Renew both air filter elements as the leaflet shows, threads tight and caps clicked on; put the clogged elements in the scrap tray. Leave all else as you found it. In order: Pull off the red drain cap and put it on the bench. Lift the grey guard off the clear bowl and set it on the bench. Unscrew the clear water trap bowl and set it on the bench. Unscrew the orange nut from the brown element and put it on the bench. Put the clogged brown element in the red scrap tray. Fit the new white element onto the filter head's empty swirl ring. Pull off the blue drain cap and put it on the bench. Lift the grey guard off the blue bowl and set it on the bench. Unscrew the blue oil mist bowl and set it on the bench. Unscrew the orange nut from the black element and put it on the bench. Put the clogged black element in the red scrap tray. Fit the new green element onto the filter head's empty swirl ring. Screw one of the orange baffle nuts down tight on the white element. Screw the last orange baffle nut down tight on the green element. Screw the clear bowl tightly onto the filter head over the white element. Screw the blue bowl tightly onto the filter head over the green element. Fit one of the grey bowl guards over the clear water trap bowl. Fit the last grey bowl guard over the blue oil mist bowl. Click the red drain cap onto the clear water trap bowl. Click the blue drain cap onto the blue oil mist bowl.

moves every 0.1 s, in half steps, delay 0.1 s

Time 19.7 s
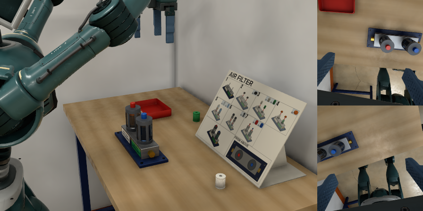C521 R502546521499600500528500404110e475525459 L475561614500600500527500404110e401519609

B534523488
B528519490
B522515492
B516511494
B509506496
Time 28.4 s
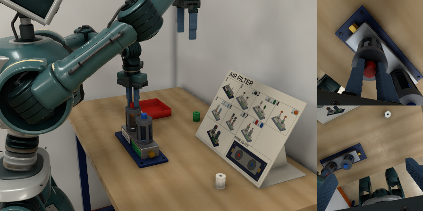C521 R514546531499600500525500403110e486525470 L468625589500600500585500448018e415569642

hold
L500486500
L500474502
L503470510500498500500
L513478520500496500500
L526506539
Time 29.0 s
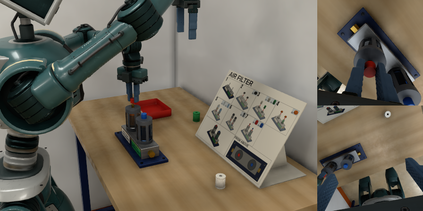C521 R514546531500600500525500403110e486525470 L470619592500600500586500449018e414567642

L536538556500498500500
L541562565500496500500
L546576568
L545586566500498500500
L543590563500496498500
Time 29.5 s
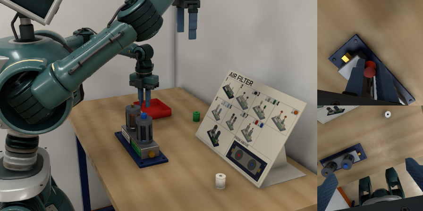C521 R514546531500600500525500403110e486525470 L482639610499600499588501452018e415573642

L538594557e519522493
L533592550502498498500e525522491
L523580535502498498500
L513564518500498498500
L507542507500498498500
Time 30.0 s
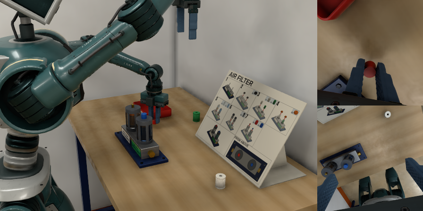C521 R514546531500600500525500403110e486525470 L488659620500600499589500454018e420579640

L502524502500498500500
L500510500
hold
L500504500
hold
L500500500
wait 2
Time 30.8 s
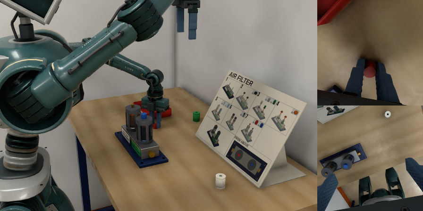C521 R514546531499600500525500403110e486525470 L488662620500600499589500454018e421580639

hold
L500500500500500500515
L500500500500500500514
hold
hold
hold
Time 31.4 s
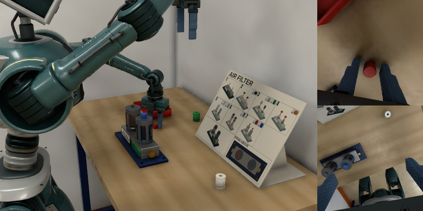C521 R514546531499600500525500403110e486525470 L488662620500600499589500454032e421580639

L500490500500504500500
L500476498500512500500
L495450493500520500500
L488428484502526500540
L477416465502528500540
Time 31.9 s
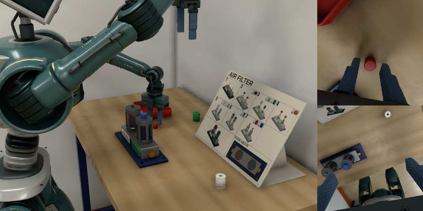C521 R514546531499600500525500403110e486525470 L487651618500600500582500442037e418577641

L465412448500528502536
L459414437500528502500
L454420432500528502500
L452424428498528502500
L453430426498528500500
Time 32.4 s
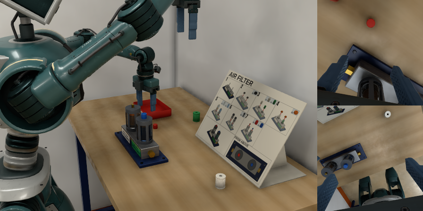C521 R514546531499600500525500403110e486525470 L477630603500600501565501424073e413570642

L459448435500528500500
L466468446500530502500e512486498
L479498465498530502500e512494498
L489524481498528502500e506504499
L495542493498528502500e502512500
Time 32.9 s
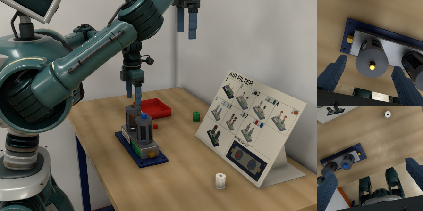C521 R514546530499600500524500403110e486525470 L468622589500600501542501409073e415568642

L497550496498528500500
L500544498500524500500
L500528500500518500460
L500514500500510500460
L500504500500504500460
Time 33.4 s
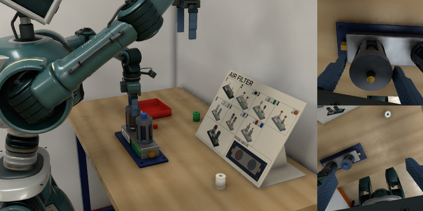C521 R514546531499600500525500403110e486525470 L468632589499600500522500402066e416571642

L500500500500500500460
L500500502500500500490
L500500502500500500490
L500500502500500500490
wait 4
L500484502500496500500
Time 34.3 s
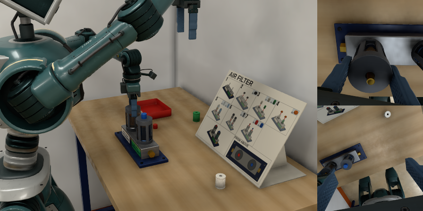C521 R514546530499600500525500403110e486525470 L468632588499600500520500402058e416571642

L500464502500494500500
L500444502500492500500
L500432502500490500500
L498426502500490500500
L500426502502490500500
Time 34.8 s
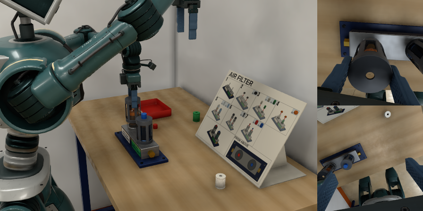C521 R514546531499600500525500403110e486525470 L468617589499600499528499404058e415567642

L501430504502490500500
L499436508502490502500
L489458526502490502500
L480484547500490500500
L468512575500490500500
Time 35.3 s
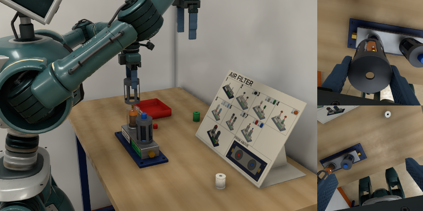C521 R515546530499600500525500403110e486525470 L466604593499600500536501407058e411564643

L459534597500490500500
L456546603502490500500
L456552603502488500500
L456558603500488500500
L453562601500488500500
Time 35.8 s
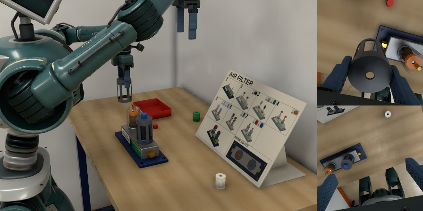C521 R514546530499600500525500403110e486525470 L454617622499600500547500411058e382568643

L455566597500488500500
Re500500500 L460570590500488498500e447506485
L463574584500488498500
L468576575500490500500
L473570556500490500500
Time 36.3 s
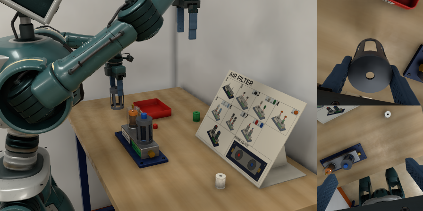C521 R514546531500600500525500403110e486525470 L443637646500600498556499417058e370568640

L485558536502490500500
L494542517502492500500
L501526504
L502512498500498500500
hold
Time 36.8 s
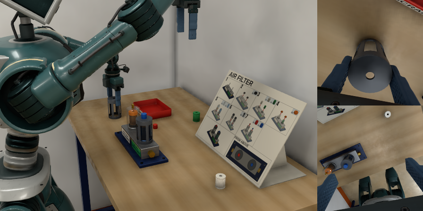C521 R514546530500600500525500403110e486525470 L441646651500600499561500420058e371568640

hold
L500502502500500500500
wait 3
L500500500
hold
hold
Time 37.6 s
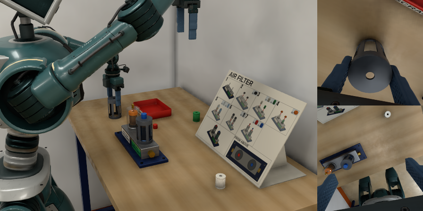C521 R514546531499600500525500403110e486525470 L441646652500600499561500421058e370568640

hold
L500500500500500500514
hold
hold
hold
hold
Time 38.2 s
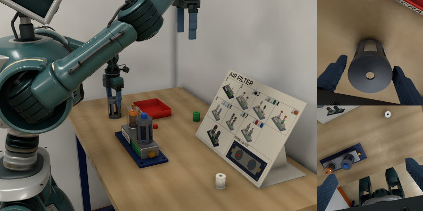C521 R514546531500600500525500403110e486525470 L441646652500600499561500421072e370568640

L500492500500504500500
L502476498500512500500
L503454495500522500500
L503434492500530500493
L512426470500534500500
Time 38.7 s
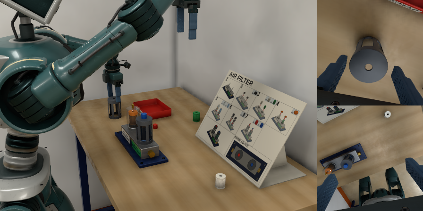C521 R514546531499600500525500403110e486525470 L441637650500600500548500412072e368568639

L528424440500534502500
L540432412500534502500
L546446397500534502500
L548460391500536500500
L549468388500536500500
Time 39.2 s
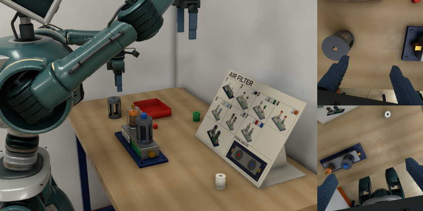C521 R514546531500600500525500403110e486525470 L453619624499600501513501401065e379568642

L551476386498536500500
Re500500500 L550484382498534500500e608494507
L549496384498534500500
L546508391498534500500
L535528414498534500500
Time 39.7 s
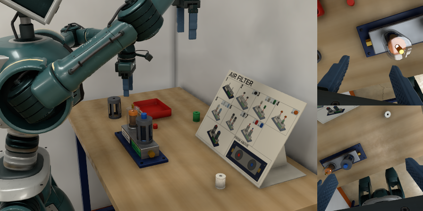C521 R514546530500600500525500403110e486525470 L465617596499600501483501401065e408567643

L520544451498534500500
L507556479498534500500
L503560494498534498500
L502552500498530498500
L500536500500524500460
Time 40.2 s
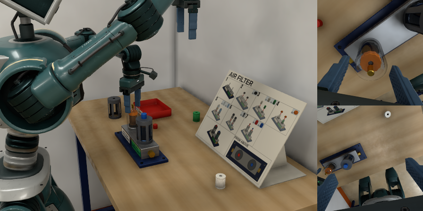C521 R514546531500600500525500403110e486525470 L468631588499600500453499412065e415572642

L500518500500514500460
L500506500500506500460
L500500502500502498460
L500500502500500500490
L500500502500500500490
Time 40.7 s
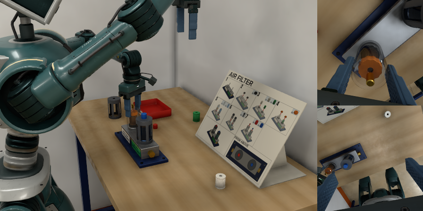C521 R514546530499600500525500403110e486525470 L468633588499600500447499415050e416573642

L500500502500500500490
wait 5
L500500502500474500500
L500500502500444500500e500494500
L500500502500414500500
L500500502500394500500
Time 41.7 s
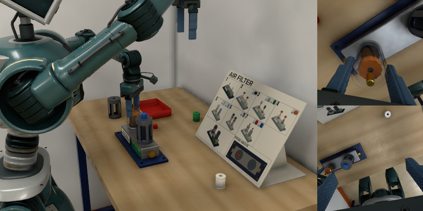C521 R514546530499600500525500403110e486525470 L468633588499600499482499402050e416572642

L500500502500384500500
L500500502502384500500
L500500502502384500500e500500500
L500500502502384500500
L500500502502386502500
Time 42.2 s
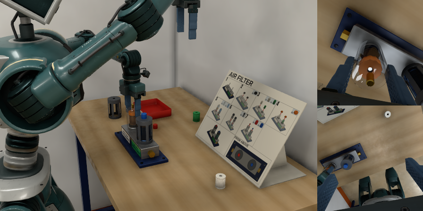C521 R514546531500600500525500403110e486525470 L468633588500600499579500439050e415573642

L500500502502386502500
L500500502500384502500e504500497
L500500500500384502500
L500500500500386502500
L500500500500388502500
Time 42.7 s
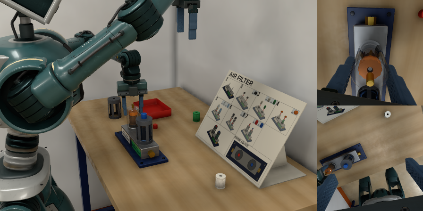C521 R514546531499600500525500403110e486525470 L468633588501600499591500542050e415574642

L500500500500386502500e504498499
L500500500500386502500
L500500500498386502500
L500500500498386502500
L500500500498384502500e502496500
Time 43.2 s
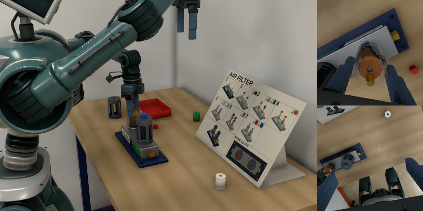C521 R514546531499600500525500403110e486525470 L468633588500600500495500600050e415575642

L500500500498384502500
L500500500498386502500
L500500500498386502500
L500500500498386500500
L500500500498386500500
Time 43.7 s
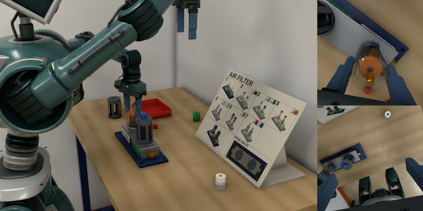C521 R514546531499600500525500403110e486525470 L468633588500600500409500542050e415575642

L500500500498386500500e498498500
L500502500500388500500
L500502500500406500500
L500502500500436500514
L500502500500490500510
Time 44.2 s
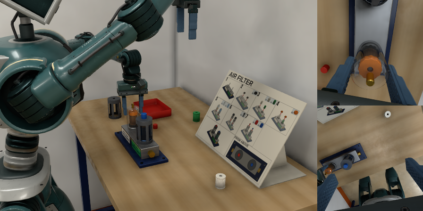C521 R514546530499600500525500403110e486525470 L468633588499600500407499464055e415576642

L500500500498542500500
L500498500498582500500
L500500500500604498500
L500500498500614498500e502492500
L500500500500616500500
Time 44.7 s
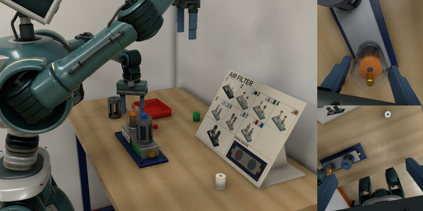C521 R514546531499600500525500403110e486525470 L468633588500600499408500538060e415575642

L500500500500616500500
L500500500500616500500
L500500500500616500500
L500500500500616500500e502494500
L500500500498614498500
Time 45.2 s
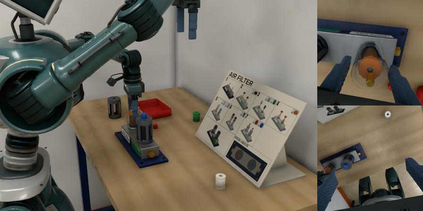C521 R514546531500600500525500403110e486525470 L468633588499600500493500600060e415575642

L500500500498614500500
L500500500500616500500
L500500500500616498500
L500500500500616500500e500490502
L500500500500616500500
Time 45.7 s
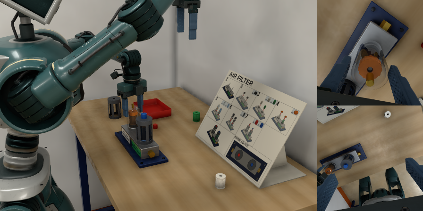C521 R514546531499600500525500403110e486525470 L468633588499600500591501542060e415574642

L502500500498616500500
L500500500498616500500
L500500500500616498500
L500500500500612498500
L500500500500592500500
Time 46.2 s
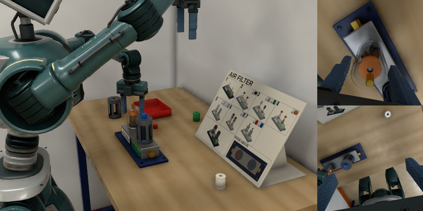C521 R514546531500600500525500403110e486525470 L468633588500600499581500441060e415574642

L500500500500564500460e502492500
L500500500500512500460
L500498500500458500460
L500500500500418500460
L500500500500394502490
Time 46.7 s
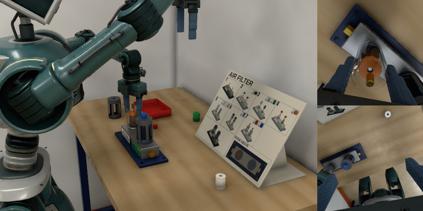C521 R514546531500600500525500403110e486525470 L468633588500600499593500463051e415573642

L500500500500386502490
L500500500500384502490
L500500500500384502500e502498500
L500500500500384502500
L500500500500384502500
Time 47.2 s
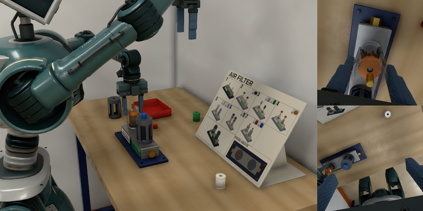C521 R514546531500600500525500403110e486525470 L468633588500600499582500557050e415574642

L500500500500384502500
L500500500500386502500e502500500
L500500500500384502500
L500500500500384502500
L500500500498384502500
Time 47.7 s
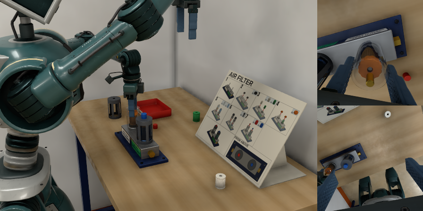C521 R514546531500600500525500403110e486525470 L468633588500600500475500597050e415575642

L500500500498384502500e504498497
L500500500500384502500
L500500500500384500500
L500500500500384500500
L500500500500386502500
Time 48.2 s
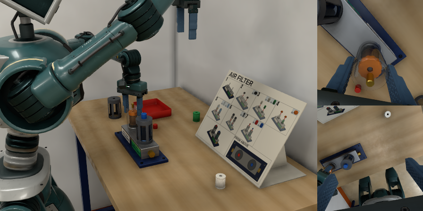C521 R514546530499600500525500403110e486525470 L468633588500600500405500532050e415575642

L500500500500388502500e504496499
L500500500500406502500
L500500500500430502500
L500500500500462500500
L500500500500488500500
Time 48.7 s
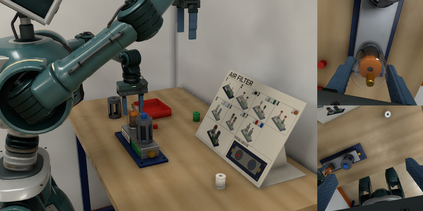C521 R514546531499600500525500403110e486525470 L468633588500600500409500459050e415575642

hold
hold
L500500500500526500515
L500500500498556500510
L500500500498582500500
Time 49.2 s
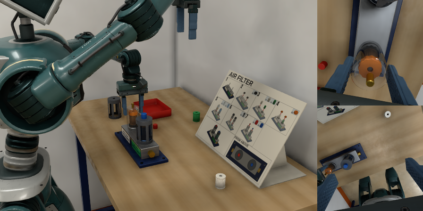C521 R514546531500600500525500403110e486525470 L468633588500600499401500486060e415575642

L500500500500600500500
L500500500502608500500
L500502500500612500500e502496500
L500502500500614500500
L500500500500612498500
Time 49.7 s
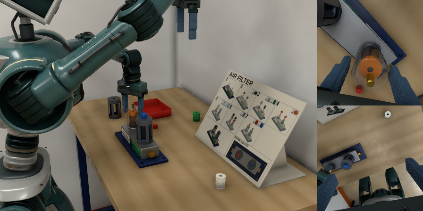C521 R514546531500600500525500403110e486525470 L468633588499600500430500571060e415575642

L500498500498610498500
L500500500500612500500e500490502
L500500500500612500500
L500500500500612500500
L500500500500612500500
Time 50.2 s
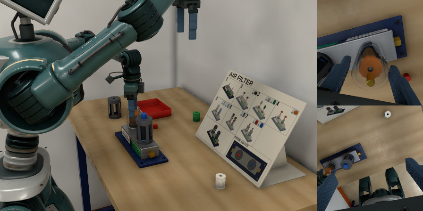C521 R514546530499600500525500403110e486525470 L468633588499600500528501596060e415574642

L500500500500612500500
L500500500498612498500
L500500500498612498500
L500500500500610500500e500492502
L500500500500612500500
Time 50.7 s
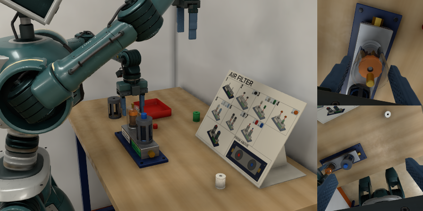C521 R514546531499600500525500403110e486525470 L468633588499600499599501512060e415574642

L500500500500612500500
L500500500500610500500
L500500500500612498500
L500500500500612498500
L500500500500612500500e502492500
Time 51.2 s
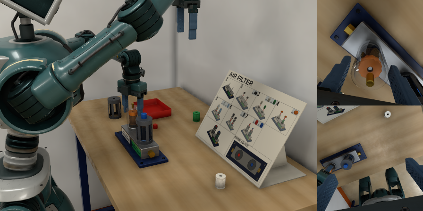C521 R514546531500600500525500403110e486525470 L468633588500600500559500419060e415574642

L500500500500608500500
L502500500500590500500
L500500500500562500460
L500500502500510500460
L498500500500458500460
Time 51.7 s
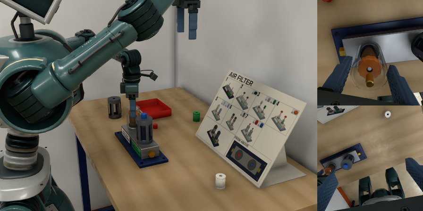C521 R514546531499600500525500403110e486525470 L468633588500600499509499400051e415573642

L498500500500420502490
L498500500500398502490
L500500500500390502490e502498500
L500500500500390502500
L500500498500388502500
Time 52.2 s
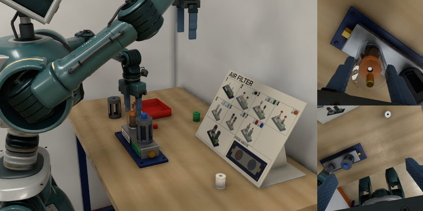C521 R514546531500600500525500403110e486525470 L468633588500600499584500446051e415573642

L500500498500388502500
L500500498500388502500e504498499
L500500498500388502500
L500500498500388502500
L500500498500390502500
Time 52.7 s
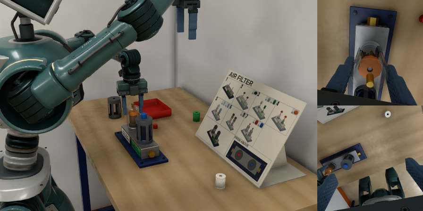C521 R514546531499600500525500403110e486525470 L468632588500600500582500557051e415574642

L500500498498390502500
L502500498498388502500e502500500
L502500498498388502500
L502500500498388502500
L502500500498388502500
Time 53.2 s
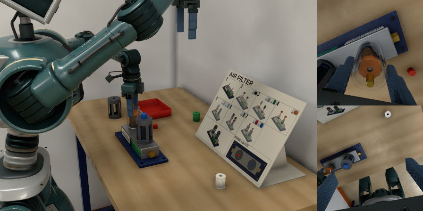C521 R514546530500600500525500403110e486525470 L468632588500600500490500600051e415575642

L502500500498388500500e500498500
L502500500498388500500
L502500500498388500500
L502500500498388500500
L502500500498388500500
